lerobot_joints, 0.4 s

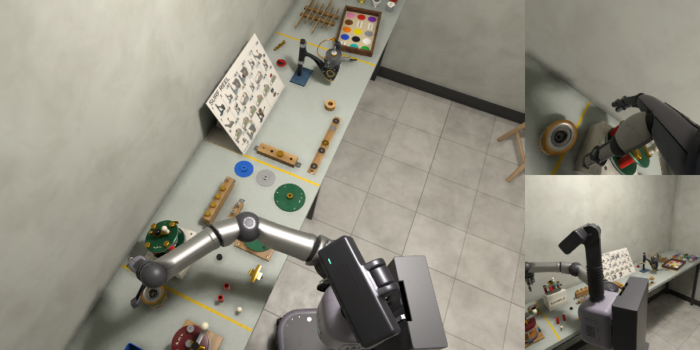R joints 106 25 83 60 -113 -89 77, 659 -168 217, -1 0 -100, 72 -69 -1, 81, tips 13 -10 103, 20 89 104, 5 89 105, -8 34 55. Torso joints 696. Base. Camera 308 236 1515, -3 -50 -87, -100 5 0
{"j1.pos": 105.5, "j2.pos": 25.2, "j3.pos": 82.7, "j4.pos": 60.2, "j5.pos": -113.5, "j6.pos": -88.5, "j7.pos": 77.0, "grip.pos": 100, "thumb_x.pos": 12.8, "thumb_y.pos": -10.2, "thumb_z.pos": 103.3, "index_x.pos": 19.5, "index_y.pos": 88.7, "index_z.pos": 104.1, "middle_x.pos": 5.2, "middle_y.pos": 89.4, "middle_z.pos": 105.4, "ring_x.pos": -8.0, "ring_y.pos": 34.2, "ring_z.pos": 55.2, "t1.pos": 696.0, "forward.pos": 0.0, "left.pos": 0.0, "turn_left.pos": 0.0}

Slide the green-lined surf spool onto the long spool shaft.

{"j1.pos": 95.7, "j2.pos": 24.3, "j3.pos": 77.7, "j4.pos": 61.5, "j5.pos": -117.8, "j6.pos": -79.1, "j7.pos": 85.7, "grip.pos": 100, "thumb_x.pos": 12.7, "thumb_y.pos": -9.9, "thumb_z.pos": 103.4, "index_x.pos": 19.7, "index_y.pos": 87.9, "index_z.pos": 104.6, "middle_x.pos": 4.9, "middle_y.pos": 89.6, "middle_z.pos": 104.7, "ring_x.pos": -8.0, "ring_y.pos": 34.3, "ring_z.pos": 54.8, "t1.pos": 695.2, "forward.pos": -0.1, "left.pos": -0.1, "turn_left.pos": 0.0}
